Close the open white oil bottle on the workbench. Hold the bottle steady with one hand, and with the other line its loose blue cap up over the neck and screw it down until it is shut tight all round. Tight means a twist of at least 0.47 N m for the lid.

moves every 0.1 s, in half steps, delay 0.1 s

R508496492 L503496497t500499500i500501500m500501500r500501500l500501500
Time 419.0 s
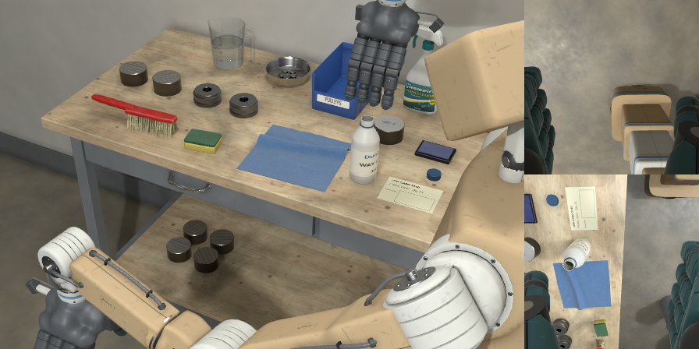C537 R566714630499600501453501412156t500404681i543593684m514593684r486593684l457593684e639632587 L418783486500600500547500588156t500597680i543407683m514407683r486407683l457407683e486730439

R510504502498504504500t500506500i500494500m500494500r500494500l500494500 L507496505505504504500t500494500i500506500m500506500r500506500l500506500
R510518517497512512500t500511500i500489500m500489500r500489500l500489500 L514494517513508510500t500488500i500512500m500512500r500512500l500512500
R513534536497522518500t500511500i500489500m500489500r500489500l500489500 L525494528523514517500t500488500i500512500m500512500r500512500l500512500
R516548548496528520500t500510499i500489500m500489500r500489500l500489500 L531492540531518524500t500490500i500511500m500511500r500511500l500511500
R515554552495532517500t500509499i500489500m500489500r500489500l500489500 L530492541535522526500t500490499i500511500m500511500r500511500l500511500
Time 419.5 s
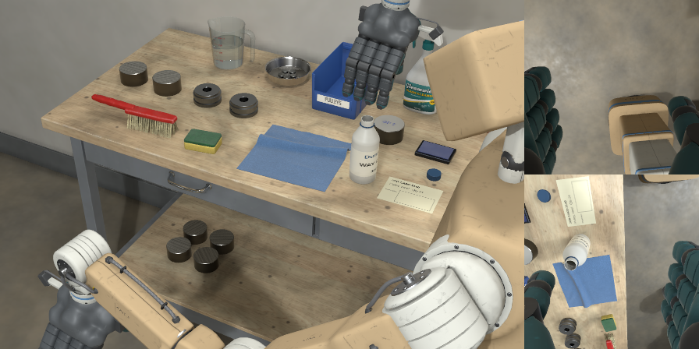C537 R566720637490599499444493418142t500414681i543582684m514582684r486582684l457582684e642639591 L421782491491599512554495584141t500585681i543419684m514419684r486419684l457419684e491737436

R511552550497534512500t500509499i500489499m500489499r500489499l500489499 L526494540535522526500t500490499i500511500m500511500r500511500l500511500
R503546549499534506500t500510499i500490499m500490499r500490499l500490499 L524496536535520526500t500490500i500511500m500511500r500511500l500511500
R500548550501536503500t500510500i500489500m500489500r500489500l500489500 L525496537536522527500t500489500i500511500m500511500r500511500l500511500
R501554557502540501500t500511500i500488500m500488500r500488500l500488500 L529494543540524528500t500489500i500504500m500504500r500504500l500504500
R503556558501540498500t500511500i500488500m500488500r500488500l500488500 L533494549543526532500i500504500m500504500r500504500l500504500
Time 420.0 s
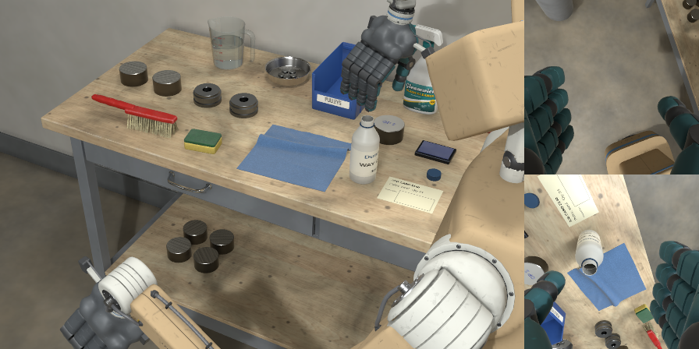C537 R567735652482598499421485440112t500428681i543565684m514565684r486565684l457565684e627634591 L428781503473585546572486568111t500572681i543435684m514435684r486435684l457435684e507753427

R503550554501538494500t500511500i500495500m500495500r500495500l500495500 L537494555547528533500t500496500i500503500m500503500r500503500l500503500
R500540539502534494500t500511500i500495500m500495500r500495500l500495500 L536494557548530536500t500501500i500499500m500499500r500499500l500499500
R498528525502524494500t500501500i500498500m500498500r500498500l500498500 L534494556550530537500t500496500i500501500m500501500r500501500l500501500
R498514510503516497500t500507500i500494500m500494500r500494500l500494500 L533494554550530537500t500499500
R498502499t500503500i500498500m500498500r500498500l500498500 L532494551548528534500t500498500i500501500m500501500r500501500l500501500
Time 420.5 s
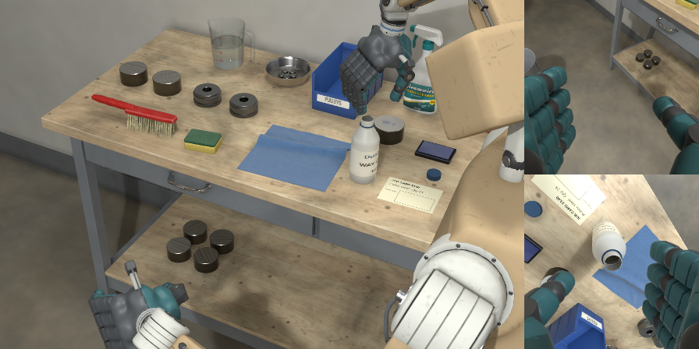C537 R568747665486599503407488466091t500439681i543555684m514555684r486555684l457555684e605640594 L437779519470548582591490539103t500566681i543437684m514437684r486437684l457437684e525763420

Rt500504500 L530494548544524530500t500492500i500504500m500504500r500504500l500504500
R502496494t500505500i500498500m500498500r500498500l500498500 L524498541535520526500t500499500i500501500m500501500r500501500l500501500
Rt500511499i500495500m500495500r500495500l500495500 L518496534526516520500t500497500i500501500m500501500r500501500l500501500
Rt500501500i500499500m500499500r500499500l500499500 L513496525520510513500t500502500
Ri500502500m500502500r500502500l500502500 L509496515512506507500
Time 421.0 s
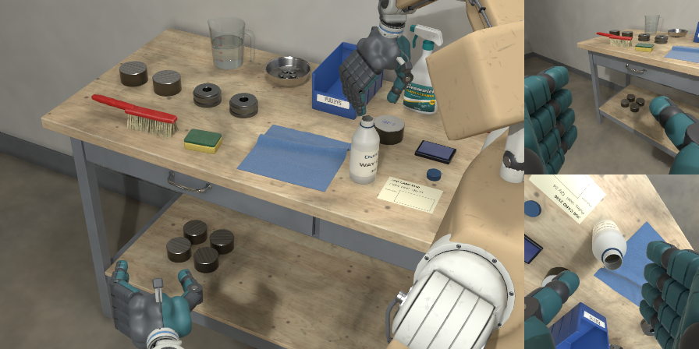C537 R567748666486599504406488468079t500446680i543551684m514551684r486551684l457551684e603641594 L444778532480512597598504520098t500563681i543439684m514439684r486439684l457439684e528764422

hold
R503492493t500498500
hold
hold
hold
hold
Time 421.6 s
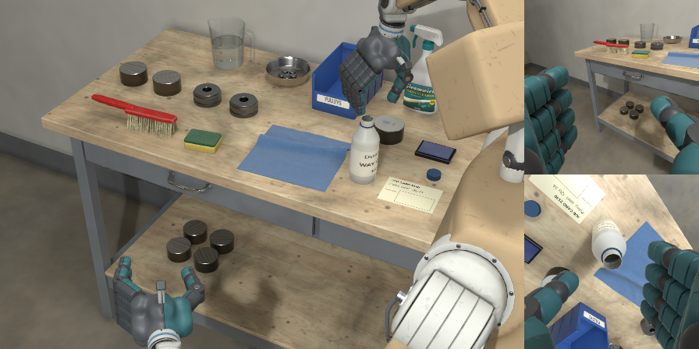C537 R567747666486599505406488468083t500444681i543553684m514553684r486553684l457553684e603641594 L444778533482509598598505518099t500564681i543439684m514439684r486439684l457439684e527763424

R504492491 L502496496
R505490489 L502494494
hold
hold
R503494493
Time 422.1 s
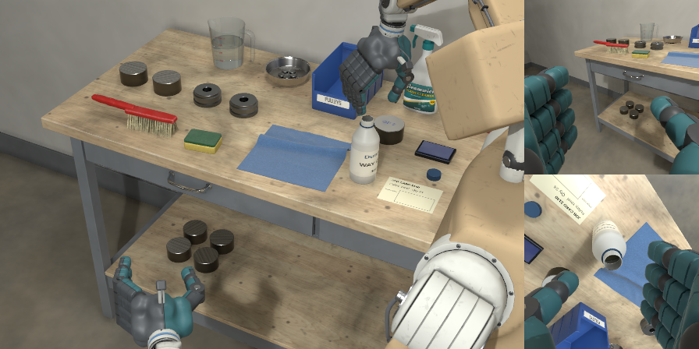C537 R568747665486599505406488468083t500444681i543553684m514553684r486553684l457553684e604640594 L444778533482509598598505518099t500564681i543439684m514439684r486439684l457439684e527764424

hold
R502496494t500502500i500498500m500498500r500498500l500498500
R502508494t500508500i500492500m500492500r500492500l500492500 L502496496
R501518494t500512500i500488500m500488500r500488500l500488500
R501516492501500498500t500512500i500488500m500488500r500488500l500488500
Rt500512500i500488500m500488500r500488500l500488500
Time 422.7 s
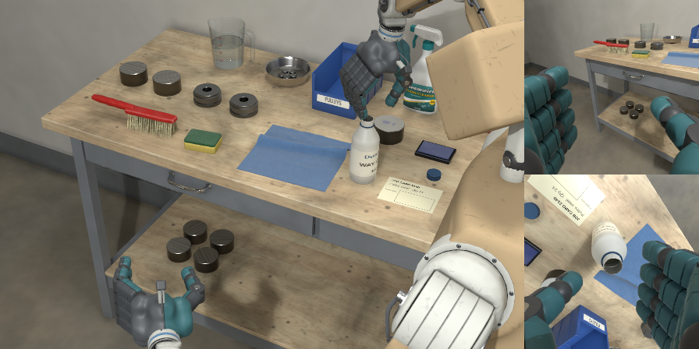C537 R567750665487599504406489468068t500451681i543545684m514545684r486545684l457545684e603641594 L444778533482509598598505518099t500564681i543439684m514439684r486439684l457439684e527764424

Rt500512500i500488500m500488500r500488500l500488500
Rt500513500i500488500m500488500r500488500l500488500
Rt500513500i500488500m500488500r500488500l500488500
Rt500513500i500488500m500488500r500488500l500488500
Rt500513500i500489500m500489500r500489500l500489500
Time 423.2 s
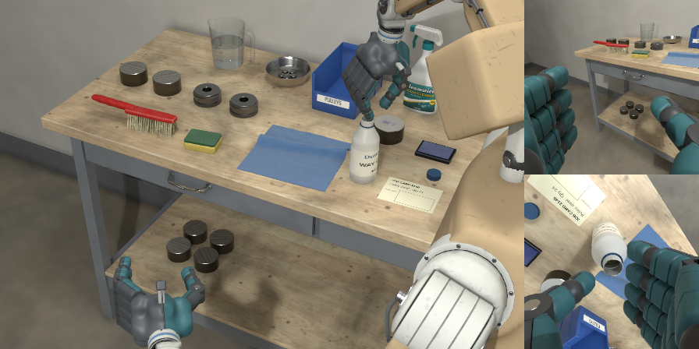C537 R567751665487599505406489468034t500467681i543527684m514527684r486527684l457527684e602642594 L444778533482509598598505518099t500564681i543439684m514439684r486439684l457439684e527764423

Rt500508500i500494500m500494500r500494500l500494500
Rt500506500i500496500m500496500r500496500l500496500
Rt500503499i500499500m500499500r500499500l500499500
R502482494t500506498i500497499m500497499r500497499l500497499
R501470494t500502500i500499500m500499500r500499500l500499500
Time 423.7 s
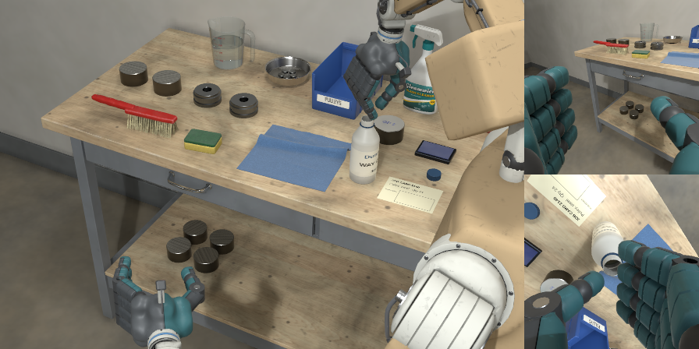C537 R567750665487599505406489468015t500477681i543518684m514518684r486518684l457518684e602642594 L444778533482509598598505518099t500564681i543439684m514439684r486439684l457439684e527764424

R487458490500498500500t500504498i500498499m500498499r500498499l500498499
R470452483500494500500t500506498i500498499m500498499r500498499l500498499
R459464478499492502500t500500501i500501500m500501500r500501500l500501500
R475484483500494500500t500499501i500501501m500501501r500501501l500501501
R495496491500498500500
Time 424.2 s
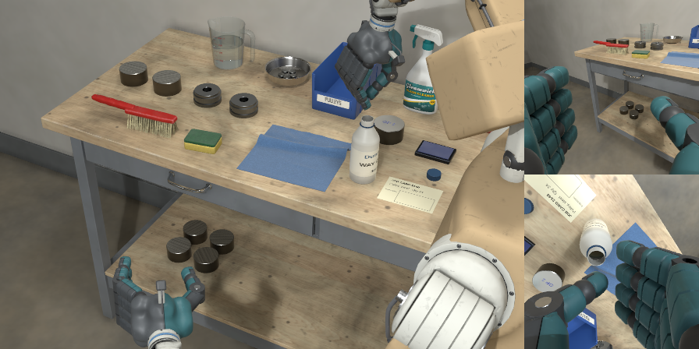C537 R560742662486599504408488464010t500481679i543516683m514516683r486516683l457516683e602638592 L444778533482509598598505518099t500564681i543439684m514439684r486439684l457439684e527763423

hold
hold
hold
hold
hold
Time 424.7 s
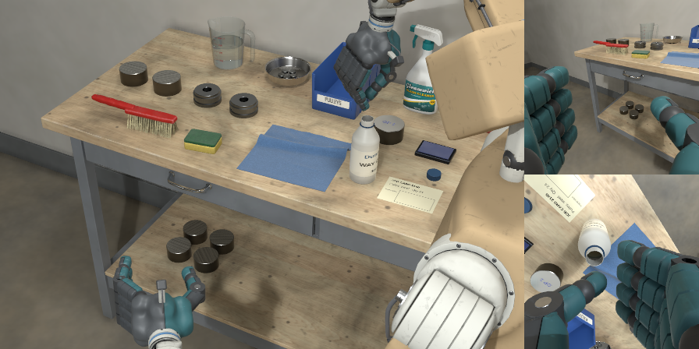C537 R561742662486599504408488463011t500480680i543517684m514517684r486517684l457517684e601638592 L445778533482509598598505518099t500564681i543439684m514439684r486439684l457439684e527764424

L500496496
R503492493 L500496496
R503492493
hold
hold
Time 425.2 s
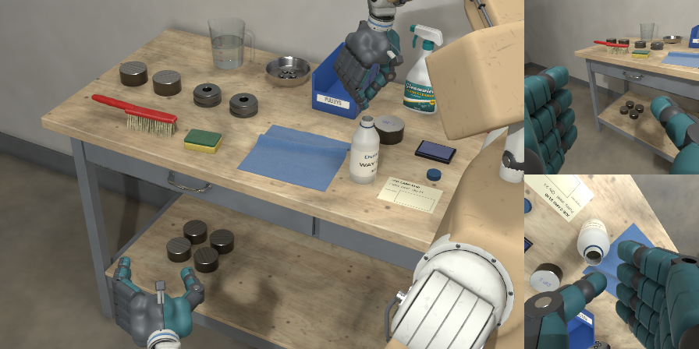C537 R560742662486599504408488464011t500480680i543517684m514517684r486517684l457517684e601637592 L444778532482509598598505518099t500564681i543439684m514439684r486439684l457439684e527763423

hold
R506490496
R514482497
R522472501
R530464502
R538456503
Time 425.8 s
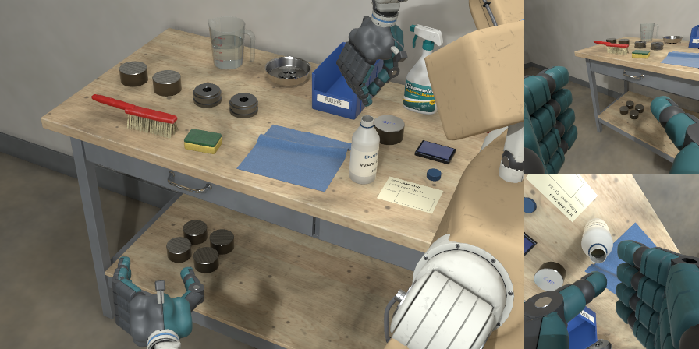C537 R563739663486599504408488463011t500480680i543517684m514517684r486517684l457517684e604637592 L444778533482509598598505518099t500564681i543439684m514439684r486439684l457439684e527763423

R544452504499502502500
R550452504
R558454503500502500500
R561458500
R564464497500502500500
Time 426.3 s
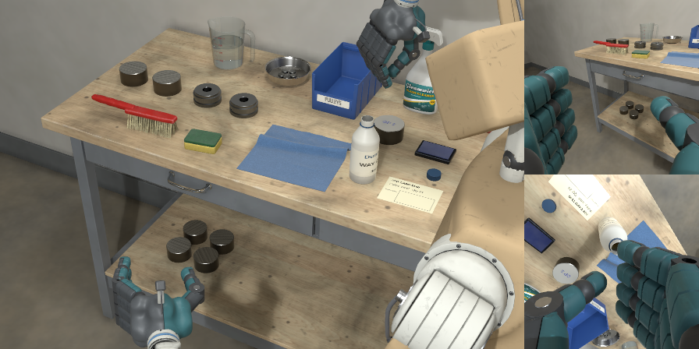C537 R575728666484599504408487464011t500480680i543517684m514517684r486517684l457517684e620635592 L444778532482509598598505518099t500564681i543439684m514439684r486439684l457439684e527763423

R565472496498502499500
R565482496
R560490493498502499500
R552500492498504499500
R543510490499502497500e538546508
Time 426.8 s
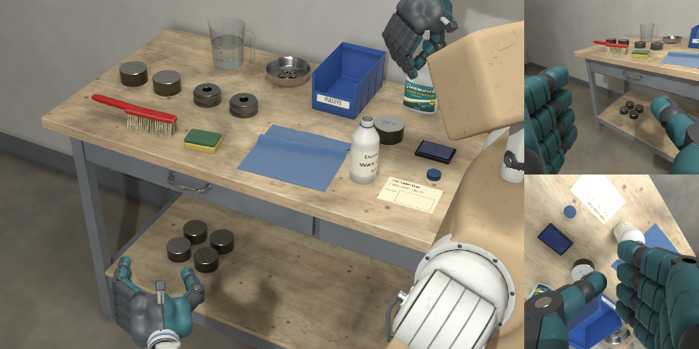C537 R590724667483599502407485466011t500480680i543517684m514517684r486517684l457517684e641643593 L444778532482509598598505518099t500564681i543439684m514439684r486439684l457439684e527763423

R535518489e529550508
R523524486499500497500e530564511
R513526486
R501526487501502498500
R491526490
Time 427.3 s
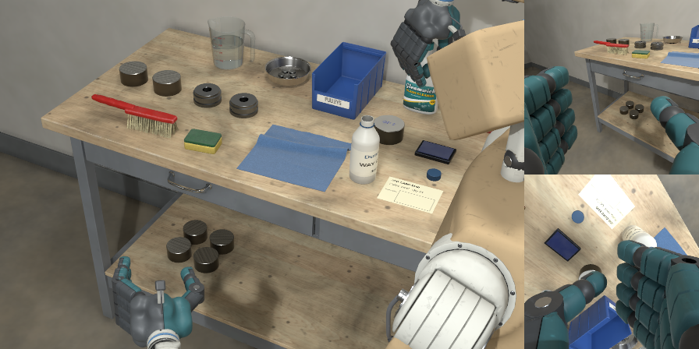C537 R595731668485599501407486467011t500480680i543517684m514517684r486517684l457517684e649658596 L444778532482509598598505518099t500564681i543439684m514439684r486439684l457439684e527763423

R484524491503500499500
R481520494
R479514493503500499500
R479510493503500499500
R483506493503500499500
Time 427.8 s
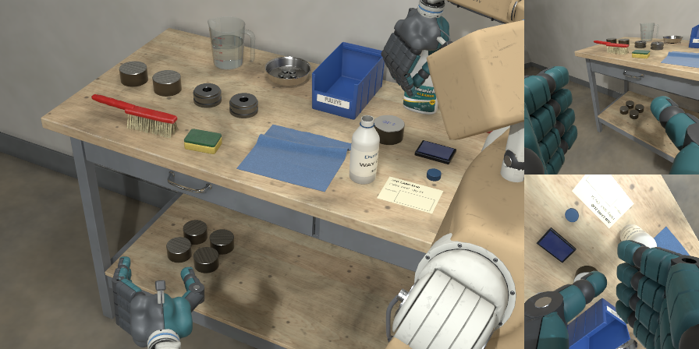C537 R589737668487599503406488467011t500480680i543517684m514517684r486517684l457517684e649673599 L444778533481509598598505518099t500564681i543439684m514439684r486439684l457439684e527763423

R489504495
R495500496
R501496494502500501500
R503496493
hold
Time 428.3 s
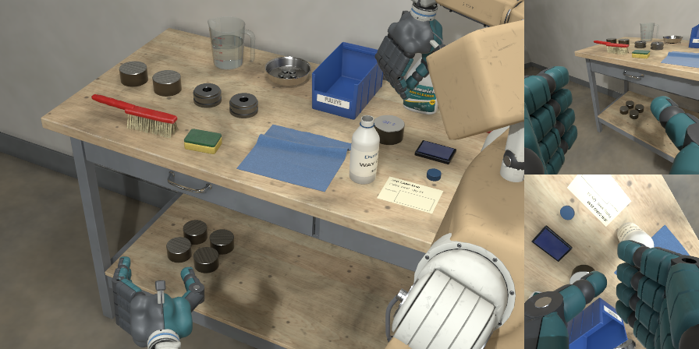C537 R586739668487599504406489467011t500480680i543517684m514517684r486517684l457517684e647678600 L444778533482509598598505518099t500564681i543439684m514439684r486439684l457439684e527763423

hold
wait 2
R507496494
hold
R507496494
hold
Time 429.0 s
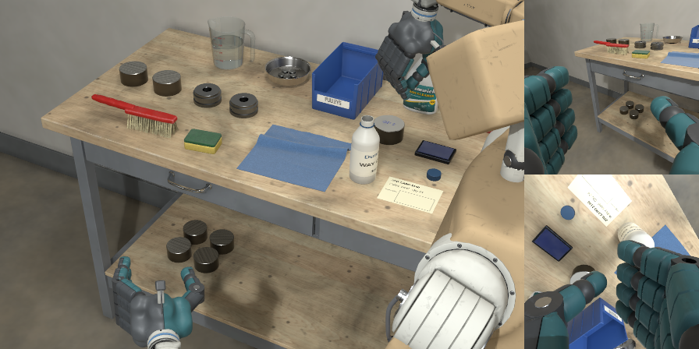C537 R587739668487599504406489467011t500480680i543517684m514517684r486517684l457517684e648677600 L444778533482509598598505518099t500564681i543439684m514439684r486439684l457439684e527763423

hold
R486502492t500497501i500502500m500502500r500502500l500502500
R468510488t500492501i500508500m500508500r500508500l500508500
R448516484t500487500i500513500m500513500r500513500l500513500
R440520483t500483500i500515500m500515500r500515500l500515500
R440520483t500481500i500516500m500516500r500516500l500516500
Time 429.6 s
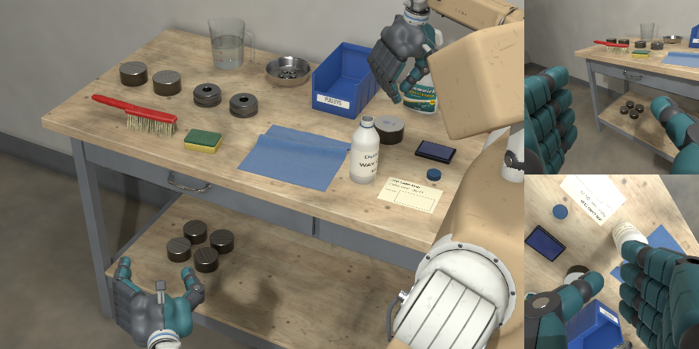C537 R580742667487599504406489467024t500475681i543524684m514524684r486524684l457524684e644685602 L444778532481509598598505518099t500564681i543439684m514439684r486439684l457439684e527763423

R450516485t500483500i500515500m500515500r500515500l500515500
R464510487
R479504489502502501500
R491500492
hold
